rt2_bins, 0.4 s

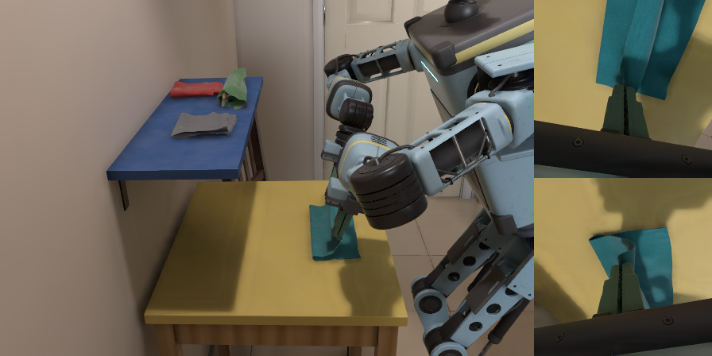R 368 -63 71, 29 24 -93, -96 4 -29, 2. L 367 148 70, 29 -4 -96, -96 -1 -29, 2. Base. Camera 435 1187 715, 8 -90 -44, -100 -6 -5

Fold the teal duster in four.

0 108 128 109 128 122 128 248 108 128 109 128 121 128 248 128 128 128
